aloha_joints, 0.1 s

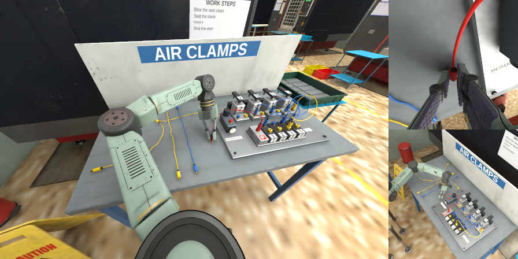R joints -37 98 87 91 58 98 -42, 673 -121 27, -39 -15 -91, -20 -95 24, 13. Torso joints 608. Base. Head -4 44. Camera 238 -6 492, 72 -5 -69, -7 -100 0
[-0.651, 1.711, 1.521, 1.595, 1.008, 1.716, -0.737, 0.10, 0.608, 0.000, 0.000, 0.000, -0.069, 0.766]

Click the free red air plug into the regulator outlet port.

[-0.649, 1.730, 1.504, 1.586, 0.989, 1.734, -0.742, 0.00, 0.608, 0.000, 0.000, 0.000, -0.069, 0.766]
